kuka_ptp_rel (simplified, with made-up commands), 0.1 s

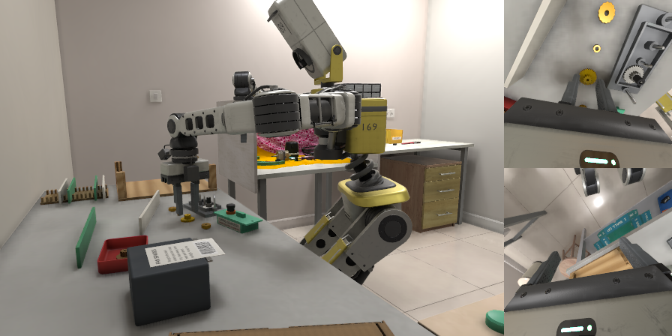R joints 100 52 -76 130 -71 103 -99, 310 -171 915, 0 0 -100, 0 100 0, 110. L joints 90 56 -95 101 -91 85 -9, 449 265 776, 0 0 -100, -81 -58 0, 31. Torso joints 261. Base. Camera 284 1124 1022, 0 -99 -17, -100 1 -2

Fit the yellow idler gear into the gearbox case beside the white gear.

L: PTP_REL {A1 -0.40, A2 -0.04, A3 -0.18, A4 0.00, A5 -0.34, A6 -0.45, A7 0.08}
